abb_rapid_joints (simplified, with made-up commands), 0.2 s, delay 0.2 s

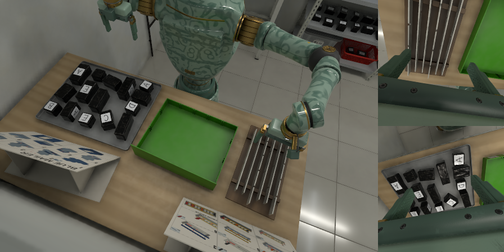R joints 134 59 -77 128 -105 140 -156, 337 -238 310, 0 0 -100, 0 100 0, 110. L joints 132 63 -111 79 -115 118 -28, 539 452 212, 2 -5 -100, -7 -100 5, 110. Torso joints 228. Base. Camera 937 265 880, -47 -15 -87, -37 93 4
T_ROB_R: MoveAbsJ [134.1,58.6,-77.3,127.7,-105.3,140.1,-156.3], v10, fine, tool0;
T_ROB_R: g_MoveTo 110.0;
T_ROB_L: MoveAbsJ [132.4,62.7,-111.5,79.3,-115.3,117.6,-28.2], v10, fine, tool0;
T_ROB_L: g_MoveTo 110.0;
Set_torso [227.7];
Set_base [0.0,0.0,0.0];

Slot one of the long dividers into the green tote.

T_ROB_R: MoveAbsJ [134.2,58.6,-77.2,127.7,-105.3,140.2,-156.3], v10, fine, tool0;
T_ROB_L: MoveAbsJ [133.0,63.0,-112.1,78.9,-119.3,120.7,-30.3], v30, fine, tool0;
